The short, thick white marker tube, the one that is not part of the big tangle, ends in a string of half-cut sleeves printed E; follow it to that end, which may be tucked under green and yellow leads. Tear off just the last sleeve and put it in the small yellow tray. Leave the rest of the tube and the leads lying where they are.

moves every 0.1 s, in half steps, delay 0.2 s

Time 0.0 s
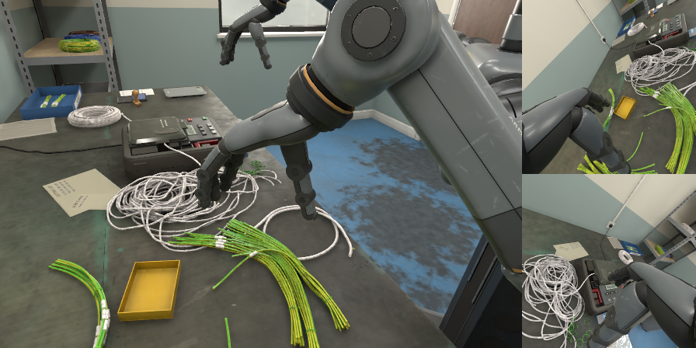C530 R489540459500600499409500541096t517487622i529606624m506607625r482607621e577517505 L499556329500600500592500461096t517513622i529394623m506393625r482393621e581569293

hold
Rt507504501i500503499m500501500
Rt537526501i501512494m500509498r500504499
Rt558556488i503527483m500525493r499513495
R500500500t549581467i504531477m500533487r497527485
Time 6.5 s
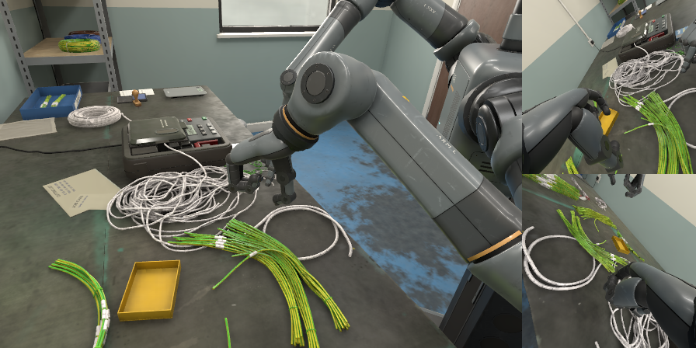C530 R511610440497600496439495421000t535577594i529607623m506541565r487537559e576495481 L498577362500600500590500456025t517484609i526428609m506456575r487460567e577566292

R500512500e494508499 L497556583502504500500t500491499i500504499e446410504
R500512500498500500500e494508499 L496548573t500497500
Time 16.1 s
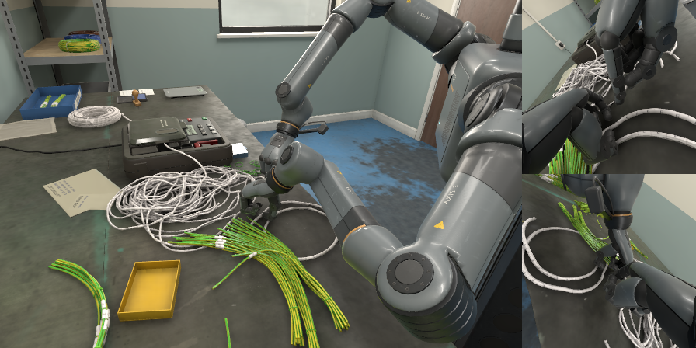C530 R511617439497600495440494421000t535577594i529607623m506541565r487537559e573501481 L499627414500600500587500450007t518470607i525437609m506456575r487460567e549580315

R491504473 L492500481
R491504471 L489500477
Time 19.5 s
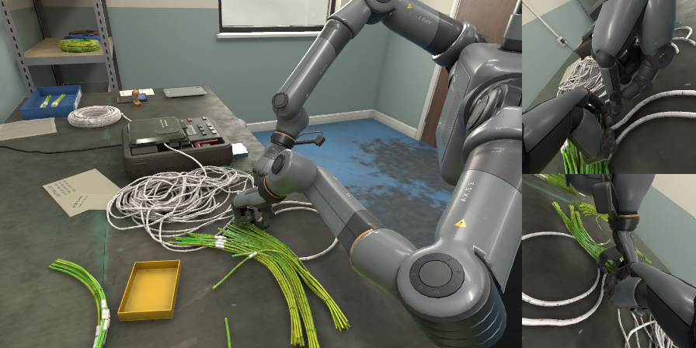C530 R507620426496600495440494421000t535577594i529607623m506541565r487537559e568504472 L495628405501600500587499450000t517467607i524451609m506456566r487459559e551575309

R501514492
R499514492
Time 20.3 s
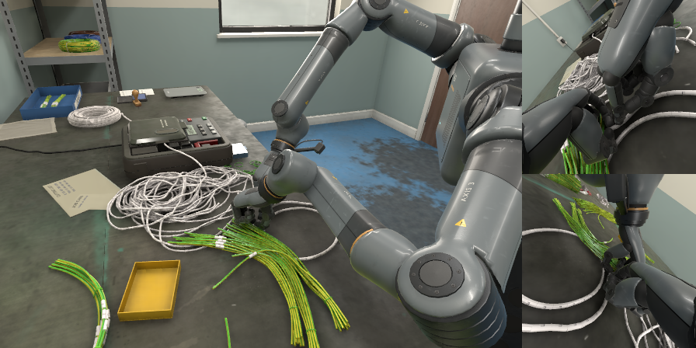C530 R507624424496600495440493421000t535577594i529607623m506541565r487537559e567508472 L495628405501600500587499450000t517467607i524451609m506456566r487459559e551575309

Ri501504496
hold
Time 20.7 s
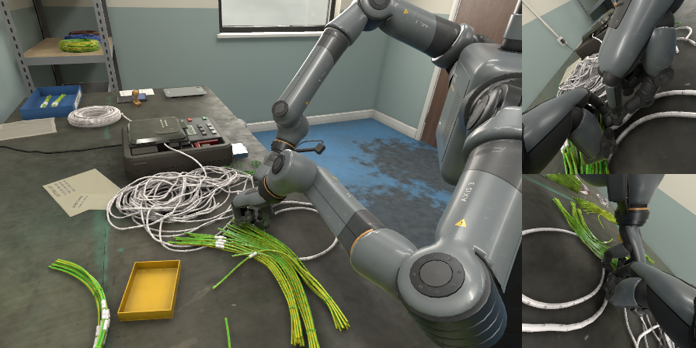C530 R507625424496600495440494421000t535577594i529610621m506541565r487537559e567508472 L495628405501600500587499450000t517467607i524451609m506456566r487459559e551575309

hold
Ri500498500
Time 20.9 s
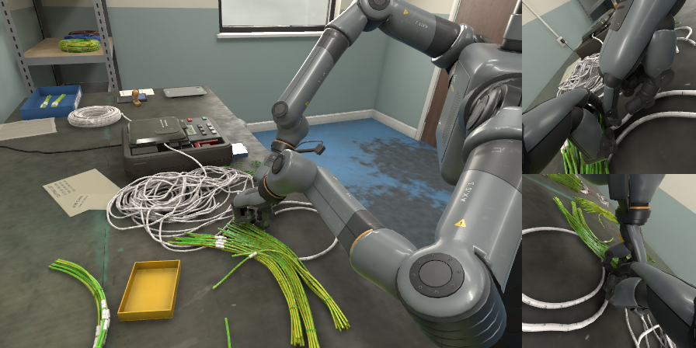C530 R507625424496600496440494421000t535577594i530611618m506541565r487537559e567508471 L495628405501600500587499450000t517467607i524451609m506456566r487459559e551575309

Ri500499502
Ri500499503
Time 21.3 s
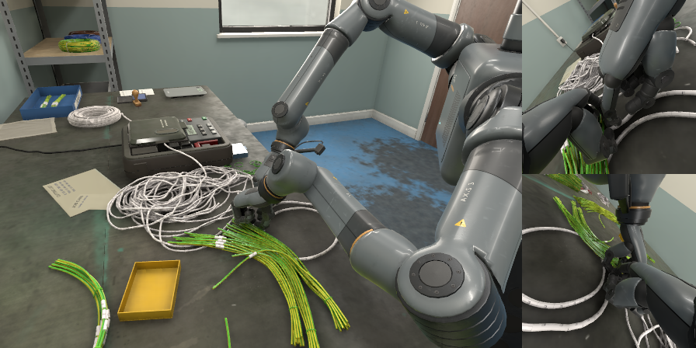C530 R507625424496600496440494421000t535577594i530610619m506541565r487537559e567508471 L495628405501600500587499450000t517467607i524451609m506456566r487459559e551575309

Ri500498501
hold
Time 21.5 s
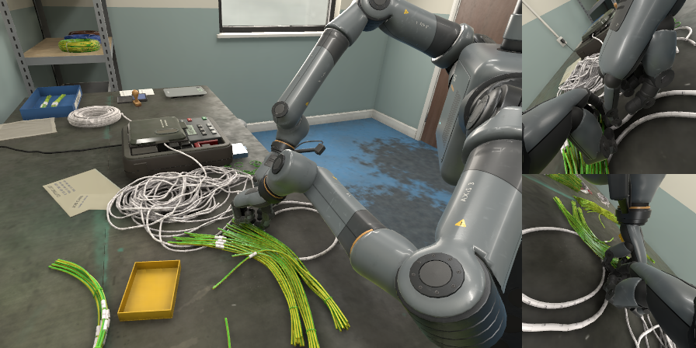C530 R507625424496600496440494421000t535577594i530610620m506541565r487537559e566508471 L495628405501600500587499450000t517467607i524451609m506456566r487459559e551575309

Ri500498502
hold
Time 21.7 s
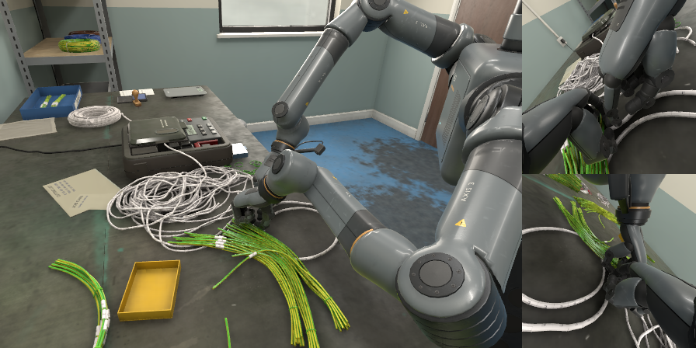C530 R507625424496600495440494421000t535577594i530610620m506541565r487537559e567508472 L495628405501600500587499450000t517467607i524451609m506456566r487459559e551575309

R500506502i500499501
hold
Ri500500501
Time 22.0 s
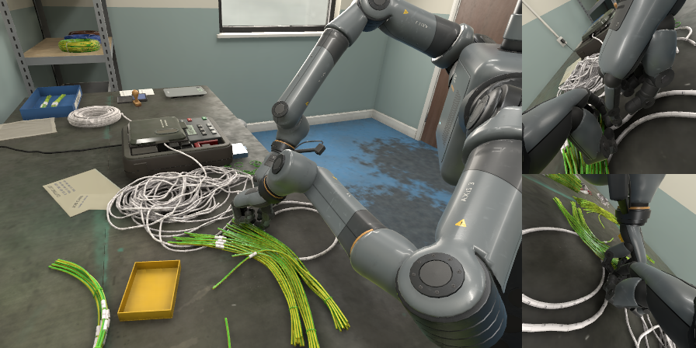C530 R507625424496600495440494421000t535577594i530610621m506541565r487537559e567509472 L495628405501600500587499450000t517467607i524451609m506456566r487459559e551575309

hold
Ri500498501
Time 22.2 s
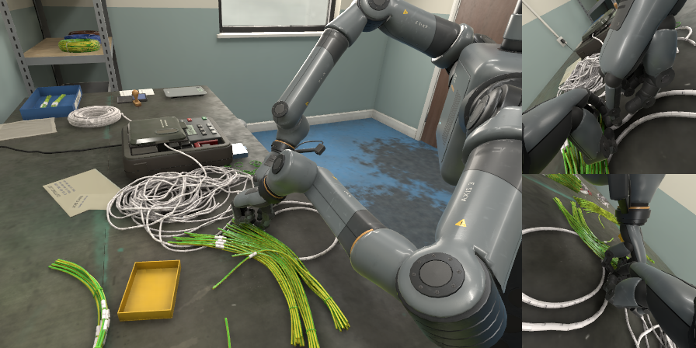C530 R507625424495600495440493421000t535577594i530611621m506541565r487537559e567509472 L495628405501600500587499450000t517467607i524451609m506456566r487459559e551575309

Ri499494502 L498502498
R500504500i500499500 L496502496
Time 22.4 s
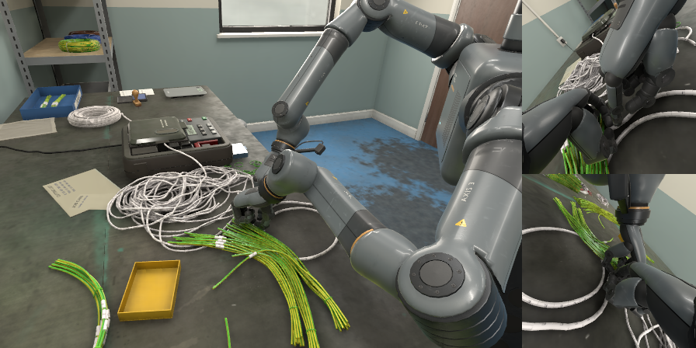C530 R507625424495600495440493421000t535577594i530611621m506541565r487537559e567509472 L495628405501600500587499450000t517467607i524451609m506456566r487459559e551575309

R500504500i500497500 L495502494
Ri500498500 L495502493
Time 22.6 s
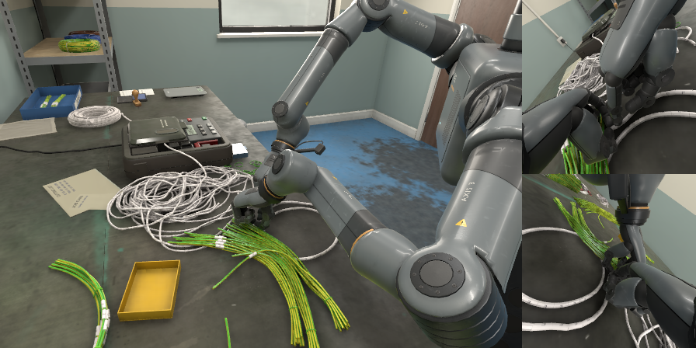C530 R507625424495600495440493421000t535577594i530610621m506541565r487537559e567508472 L495628405501600500587499450000t518467607i524451609m506456566r487459559e551575309

Ri500499499 L493500493
L493496491
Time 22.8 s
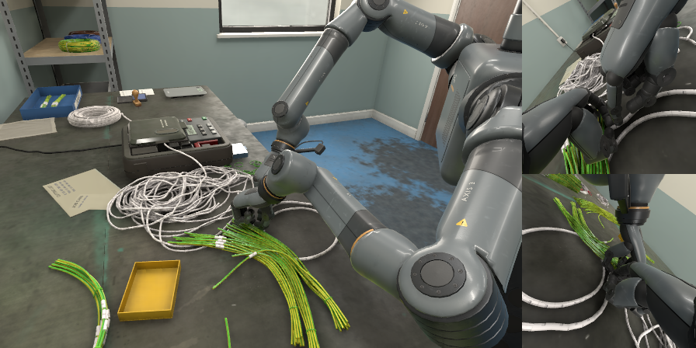C530 R507625424496600495440493421000t535577594i530610621m506541565r487537559e567508472 L495628405501600500587499450000t518466607i524450609m506456566r487459559e552575309

L495492494
Ri500498501 L500488498
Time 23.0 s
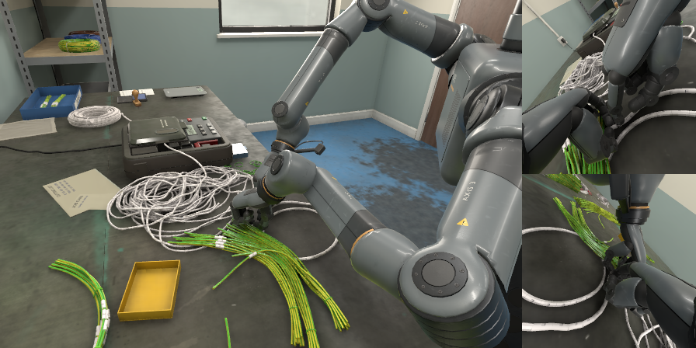C530 R507625424496600495440494421000t535577594i530611620m506541565r487537559e567508472 L494627403501600500587499450000t518466607i524450609m506456566r487459559e552574308

R500504502i500499500 L500482500
Ri500499501 L500484502
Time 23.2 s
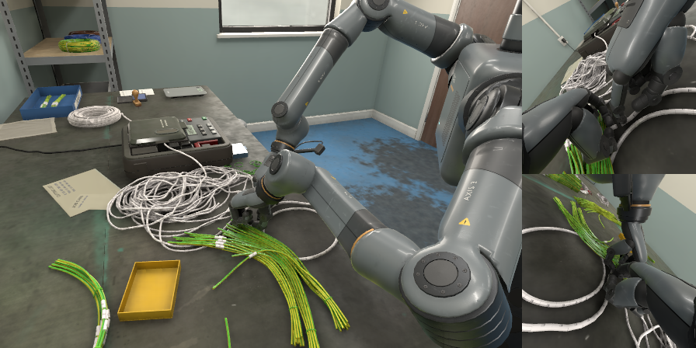C530 R507625424496600495440494420000t535577594i530611620m506541565r487537559e567508472 L494626403501600500587499450000t518466607i524450609m506456566r487459559e552573308

Ri500497501
Ri500497501
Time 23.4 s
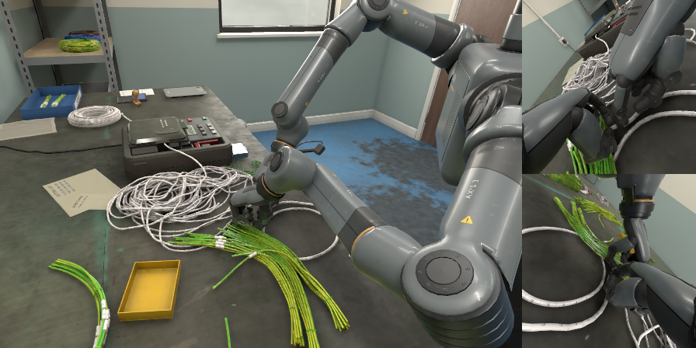C530 R507625424496600495440494420000t535577594i530611619m506541565r487537559e566509472 L494624403500600500587500450000t518466607i524450609m506456566r487459559e551572308

Ri500497501
Ri500497502
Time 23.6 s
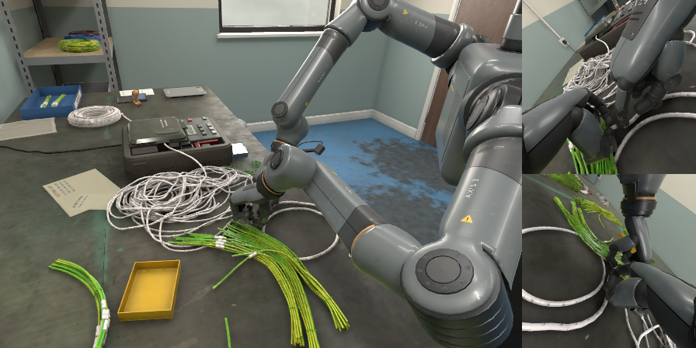C530 R507625424496600495440494420000t535577594i530611620m506541565r487537559e566509472 L494624403500600500587500450000t518466607i524450609m506456566r487459559e551572308

R500502500 L498494498
R500496500 L495478494
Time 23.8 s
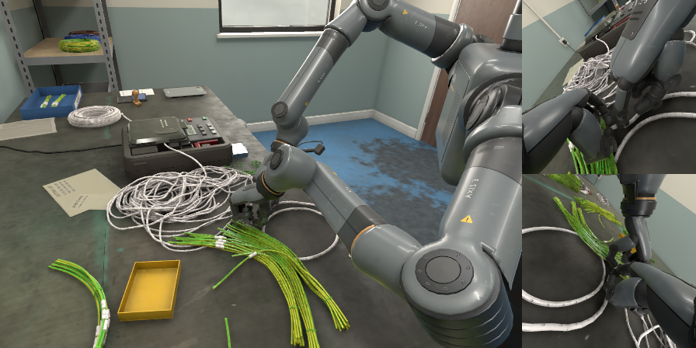C530 R507625424496600495440494420000t535577594i530611620m506541565r487537559e566509472 L494624403500600500587499450000t518466607i524450609m506456566r487459559e551572308

R502490500 L488462487
R502486502 L484450480500502500500
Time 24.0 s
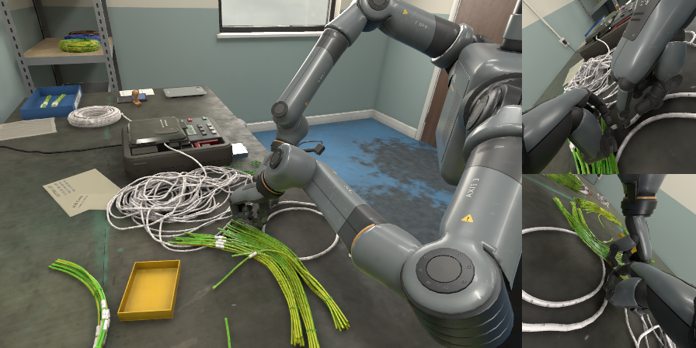C530 R507624424496600495440494421000t535577594i529610621m506541565r487537559e567508472 L493622403500600500587500450000t518466607i524450609m506456566r487459559e551571307

R500480502i500501500 L470452465498508502500
R498476504 L454468447494516505500
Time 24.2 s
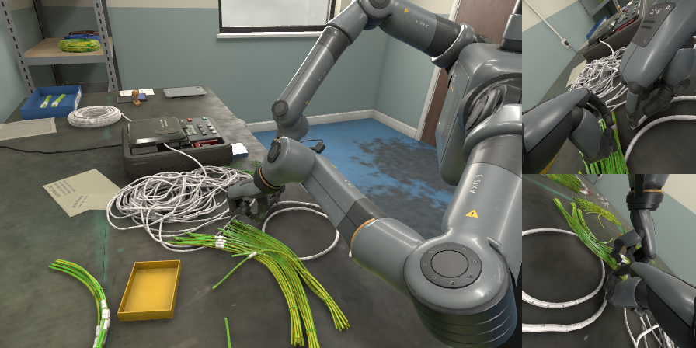C530 R507622425496600496440494421000t535577594i529608622m506541565r487537559e567507471 L490615400500600500586500448000t518466607i524450609m506456566r487459559e551567305

R499474506i500501499 L442484432495522507500
R499472510 L435494427495526507500
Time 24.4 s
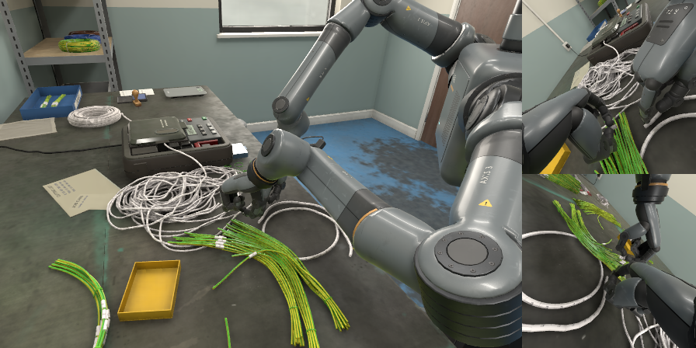C530 R507620425496600496440494421000t535577594i529609621m506541565r487537559e568504470 L485612393498600497582500442000t518466607i524450609m506456566r487459559e551561303

R498472516 L435498427493526507500
R497472523i500501500 L435496427493524509500
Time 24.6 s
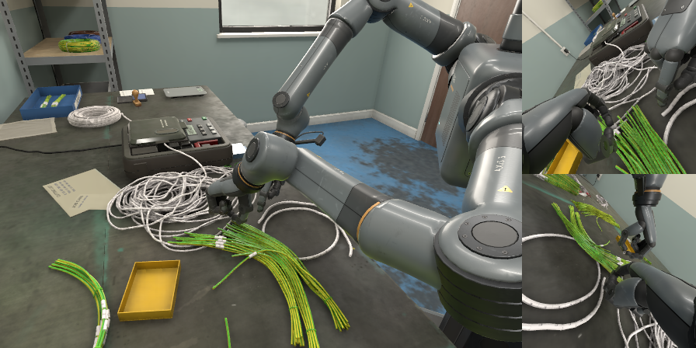C530 R507617426496600496440494421000t535577594i529609621m506541565r487537559e569502471 L479612387496600496577501436000t518466607i524450609m506456566r487459559e552554300

R497472523 L435496427493524509500
R498474520 L435496425493526509500
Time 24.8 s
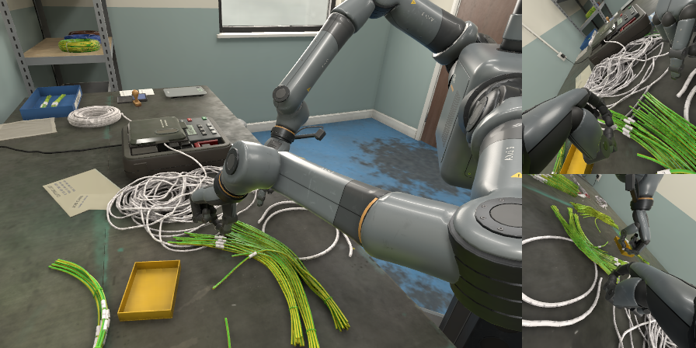C530 R506613429496600496440494421000t535577594i530610621m506541565r487537559e571500471 L470611377491599493569501428000t518466607i524450609m506456566r487459559e553549299

R498476518 L435496425493526509500
R498478516 L437498429493524509500
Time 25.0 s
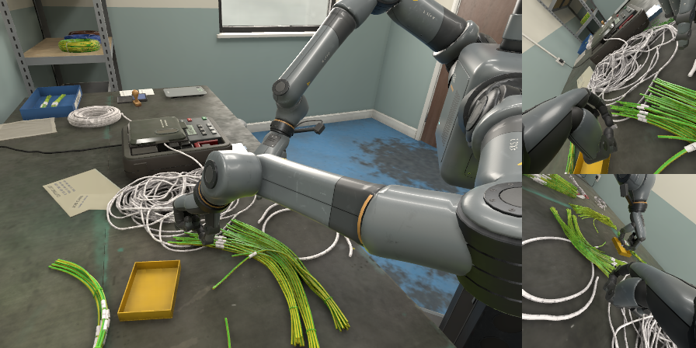C530 R506611431496600496440494420000t535577594i530610621m506541565r487537559e572498472 L464611371488599492563501423000t518466607i524450609m506456566r487459559e552546299

R498482514 L444506436493520507500
R497484512 L451516445494514505500
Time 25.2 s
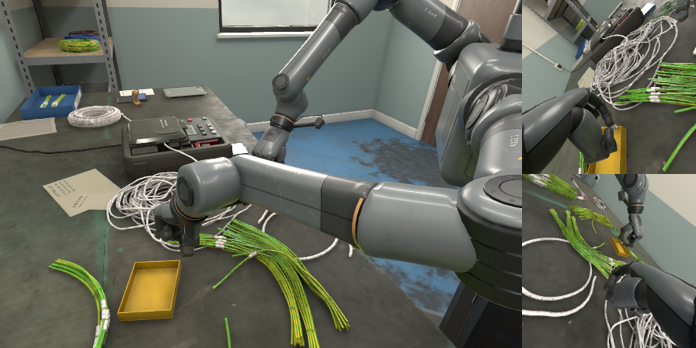C530 R506609432496600496440494420000t535577594i530610621m506541565r487537559e573496472 L457611362484598491556501417000t518466607i524450609m506456566r487459559e551546300

R497488510 L463522456496508502500
R499490508 L474524471
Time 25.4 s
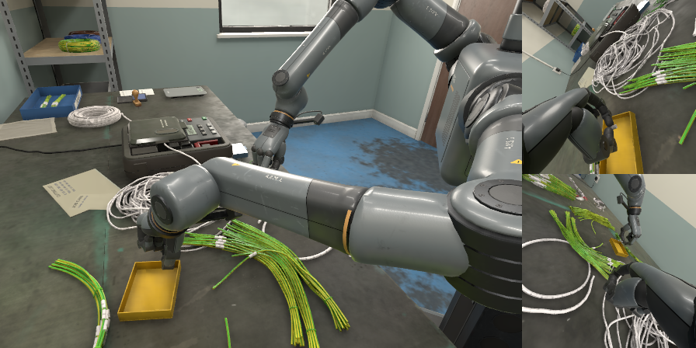C530 R505607434496600496440494420000t535577594i530610621m506541565r487537559e574495473 L451612356482598490551501414000t518466607i524450609m506456566r487459559e549549302

R501492506 L484516484
L493508493500500500500
